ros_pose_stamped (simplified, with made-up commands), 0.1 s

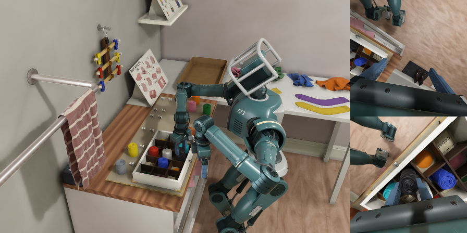R 402 -4 108, 0 0 -100, 78 63 0, 40. L 351 328 290, -1 -1 -100, 0 100 -1, 110. Base. Camera 560 1368 1210, -8 -84 -54, -100 9 0
right_pose: {position: {x: 0.4018, y: -0.0039, z: 0.1077}, orientation: {x: -0.432, y: -0.902, z: 0.002, w: 0.001}}
right_gripper: {position: 0.0402}
left_pose: {position: {x: 0.3514, y: 0.3278, z: 0.2903}, orientation: {x: 0.000, y: -1.000, z: 0.003, w: 0.005}}
left_gripper: {position: 0.1100}
base: {forward: 0.0000, left: 0.0000, turn_left: 0.000}

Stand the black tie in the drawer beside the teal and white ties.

right_pose: {position: {x: 0.4018, y: -0.0039, z: 0.0867}, orientation: {x: -0.432, y: -0.902, z: 0.001, w: 0.001}}
right_gripper: {position: 0.0395}
left_pose: {position: {x: 0.3513, y: 0.3278, z: 0.2904}, orientation: {x: 0.000, y: -1.000, z: 0.003, w: 0.005}}
